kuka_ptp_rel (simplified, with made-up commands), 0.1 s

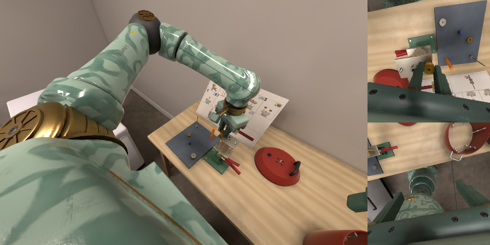R joints 145 42 -105 129 161 -101 111, 306 -149 430, 0 0 -100, 0 -100 0, 110. L joints 113 35 -116 111 121 -84 73, 440 156 233, 1 2 -100, 38 92 2, 22. Torso joints 348. Base. Camera 118 56 622, 47 47 -75, 71 -70 0

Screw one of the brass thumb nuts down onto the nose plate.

L: PTP_REL {A1 -1.42, A2 0.14, A3 1.78, A4 -0.24, A5 0.21, A6 -2.19, A7 -11.02}
L: GRIP(17.3)
